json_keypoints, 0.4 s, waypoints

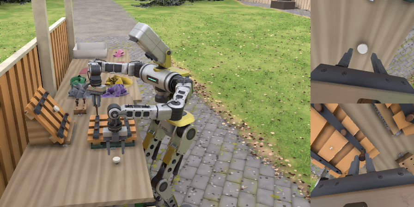R 435 -118 147, 4 0 -100, 52 -86 2, 18. L 551 298 68, 0 0 -100, -88 48 0, 55. Base. Camera 1168 1409 818, -56 -74 -37, -80 61 1
{"right": {"points": [430.8, -118.6, 267.3, 425.3, -101.8, 147.0, 445.1, -134.7, 147.7]}, "left": {"points": [550.8, 298.5, 187.9, 518.2, 316.5, 67.8, 584.1, 280.5, 68.0]}, "base": [0.0, 0.0, 0.000]}

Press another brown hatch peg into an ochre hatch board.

{"right": {"points": [431.1, -118.2, 238.8, 430.7, -109.4, 118.7, 441.2, -126.9, 119.1]}, "left": {"points": [551.0, 298.9, 187.8, 518.3, 316.7, 67.7, 584.2, 280.6, 67.9]}}
